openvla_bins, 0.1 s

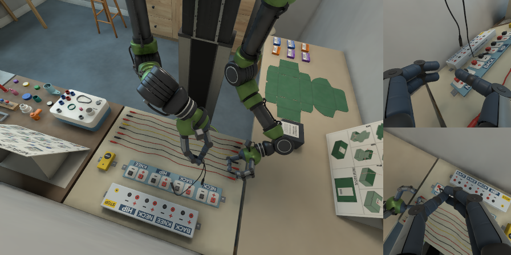R 18 90 519, 13 90 42, -95 24 -21, 0, tips 0 -6 146, 12 2 147, -12 2 147. L 158 181 688, -74 57 -35, -57 -26 78, 26, tips 0 22 130, 12 -21 130, -12 -21 131. Base. Camera 810, 6 -52 -85

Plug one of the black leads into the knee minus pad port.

128 128 128 128 128 128 0 128 128 128 128 128 128 128 128 128 118 127 127 128 118 136 53 128 128 128 128 128 128 128 128 128 128 128 128
